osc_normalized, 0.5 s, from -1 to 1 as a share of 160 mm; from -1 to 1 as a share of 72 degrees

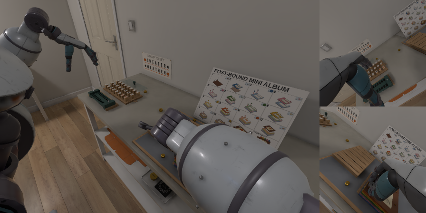R 596 -111 873, 2 2 -100, 97 26 2, 14, tips 21 42 152, 34 78 154, 8 74 154. L 490 526 1084, 0 0 -100, -100 0 0, 119, tips 21 14 152, 30 -130 154, 6 -130 154. Base. Camera 279 -374 1353, 53 65 -55, 76 -65 -3

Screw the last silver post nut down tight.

[0.005, 0.021, -0.004, -0.002, 0.006, -0.750, 1.00, 0.000, 0.000, 0.000, 0.000, 0.000, 0.000, 0.000, 0.000, 0.000, 0.000, 0.000, 0.000, 0.000, 0.000, 0.000, -1.00, 0.000, 0.000, 0.000, 0.000, 0.000, 0.000, 0.000, 0.000, 0.000, 0.000, 0.000, 0.000]
